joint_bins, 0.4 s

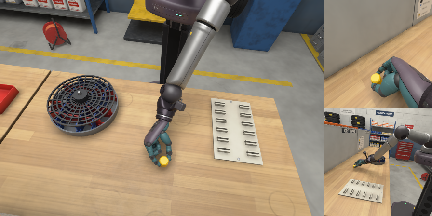R joints -49 84 -35 77 15 -25 97, 700 294 39, 44 62 -64, 82 -57 0, 12, tips 15 27 124, 16 65 125, 7 43 69, -10 40 61, -21 40 55. Torso joints 826. Base. Camera 893 352 630, -54 -22 -82, -45 89 5

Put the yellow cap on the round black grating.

137 79 132 166 89 127 133 1 128 129 127 128 128 128 128 128 125 128 128 125 127 128 126 128 128 128 128
